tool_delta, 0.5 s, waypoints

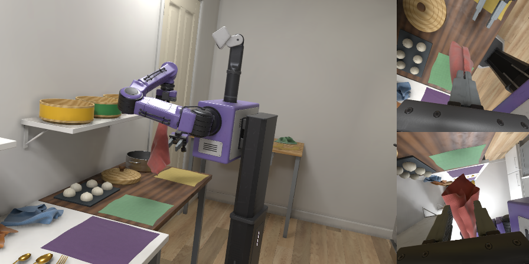R -88 441 1883, -28 31 -91, 96 0 -30, 41. L -134 260 1763, 0 100 0, 100 0 -4, 2. Base. Camera 1457, 2 18 98, 99 -11 0

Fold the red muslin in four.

R482502507500494500500 L500501500500500526499
